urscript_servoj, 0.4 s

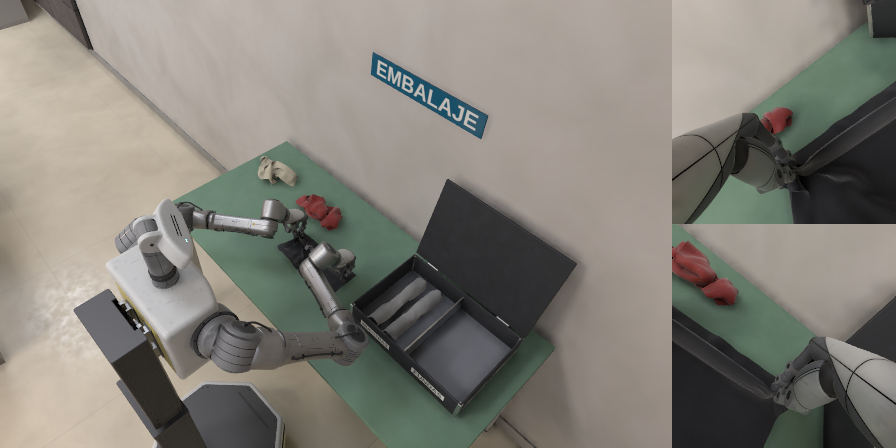R joints 49 26 -67 95 18 -78 77, 670 -32 68, 0 -1 -100, 100 0 0, 0, tips 18 45 135, 27 55 136, 7 55 137, -11 51 132. L joints 34 42 -49 102 21 -70 58, 673 223 67, 0 1 -100, -100 1 0, 0, tips 17 -42 135, 26 -56 136, 7 -58 135, -11 -52 132. Torso joints 792. Base. Camera -154 -811 1603, 47 47 -75, 72 -69 2
servoj([0.8551, 0.4617, -1.1770, 1.6561, 0.3220, -1.3637, 1.3467]) # right
rq_move(255) # right
set_thumb([0.018, 0.045, 0.135]) # right
set_index([0.027, 0.055, 0.136]) # right
set_middle([0.007, 0.055, 0.137]) # right
set_ring([-0.011, 0.051, 0.132]) # right
servoj([0.5879, 0.7283, -0.8538, 1.7821, 0.3713, -1.2216, 1.0130]) # left
rq_move(255) # left
set_thumb([0.017, -0.042, 0.135]) # left
set_index([0.026, -0.056, 0.136]) # left
set_middle([0.007, -0.058, 0.135]) # left
set_ring([-0.011, -0.052, 0.132]) # left
set_torso([0.792])
set_base([0.000, 0.000, 0.0000])

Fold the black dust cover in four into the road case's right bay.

servoj([0.8489, 0.4179, -1.1902, 1.5093, 0.3005, -1.2537, 1.3284]) # right
set_thumb([0.021, 0.074, 0.121]) # right
set_index([0.020, 0.037, 0.128]) # right
set_middle([0.005, 0.044, 0.130]) # right
servoj([0.5975, 0.6758, -0.8710, 1.6428, 0.3471, -1.1272, 0.9890]) # left
set_thumb([0.021, -0.072, 0.121]) # left
set_index([0.021, -0.038, 0.128]) # left
set_middle([0.006, -0.049, 0.131]) # left
set_ring([-0.011, -0.052, 0.131]) # left
